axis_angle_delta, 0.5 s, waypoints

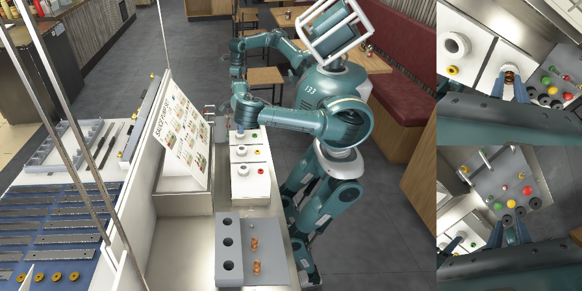R 363 -319 262, 0 0 -100, -34 -94 0, 27. L 366 -79 175, 0 0 -100, 30 -96 0, 19. Base. Camera 418 992 913, 4 -79 -61, -100 0 -6

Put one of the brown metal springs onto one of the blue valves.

right position: 0.0 0.0 0.0; rotation: -0.18 -0.59 0.79 0.5
left position: 0.0 0.0 -0.2; rotation: -0.14 0.33 0.93 0.9; gripper: 3.5
base: 0.0 0.0 0.0
